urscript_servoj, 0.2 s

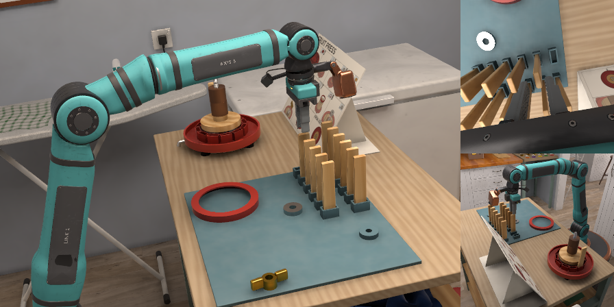R joints -14 12 76 0 91 8, 764 169 182, 0 0 -100, -10 99 0, 26. Base. Camera 486 -1265 820, 5 90 -43, 99 -11 -11
servoj([-0.2369, 0.2180, 1.3270, -0.0025, 1.5925, 0.1326])
rq_move(194)
set_base([0.000, 0.000, 0.0000])

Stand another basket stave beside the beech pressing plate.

servoj([-0.2366, 0.2157, 1.3710, -0.0027, 1.5512, 0.1323])
set_base([0.000, 0.000, 0.0001])
